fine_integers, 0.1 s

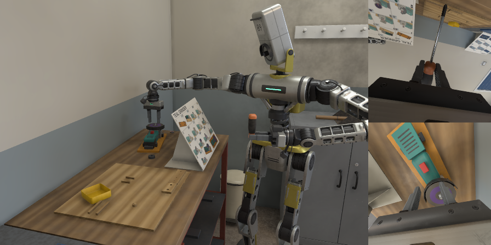R 261 -652 130, 0 1 -100, 29 -96 -1, 47. L 409 46 216, 50 -87 0, 87 50 0, 26. Base. Camera 1433 539 584, -74 -61 -27, -63 77 -1
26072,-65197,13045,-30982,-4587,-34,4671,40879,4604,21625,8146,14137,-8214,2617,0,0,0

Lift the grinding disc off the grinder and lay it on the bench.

22785,-67958,12996,-31189,-3674,20,4671,40886,4616,21617,8137,14138,-8219,91,1,1,1
